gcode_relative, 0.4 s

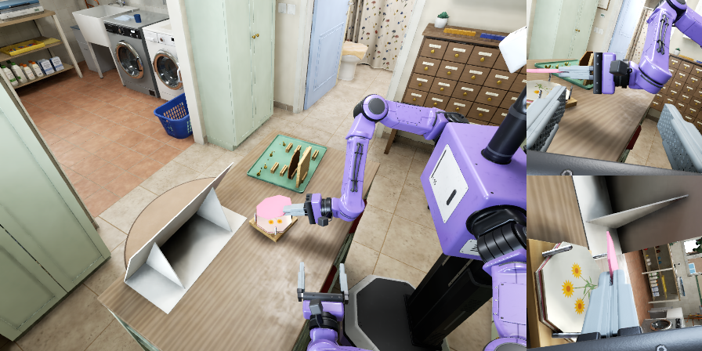R 589 51 109, 96 0 -29, 28 -16 95, 2. L 468 286 162, 8 -99 6, -99 -7 13, 94. Base. Camera 542 710 868, 14 -73 -67, -98 -19 -1

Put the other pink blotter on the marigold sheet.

T1 G91 G1 X-0.2 Y0.7 Z-0.7 A0.0 B-0.3 C0.0 S0.0
